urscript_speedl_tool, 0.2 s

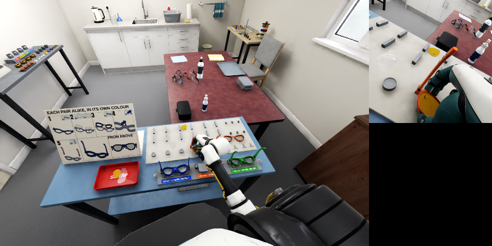R 63 687 439, -28 96 4, -21 -10 97, 39, tips 15 19 124, 24 73 125, 6 73 125, -10 40 64, -21 39 57. Base. Head -23 47. Camera 714, 0 73 68, 100 0 0

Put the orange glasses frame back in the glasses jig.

speedl(in_tool([0.000, 0.000, 0.000, 0.00, 0.00, 0.00]), a=5)
rq_move(191)
set_thumb([0.000, 0.000, 0.000])
set_index([0.001, -0.010, 0.004])
set_middle([0.000, -0.005, 0.000])
set_ring([0.000, 0.000, -0.013])
set_little([0.004, 0.000, -0.006])
set_base([0.000, 0.000, 0.00])
set_head([0.00, 0.00])
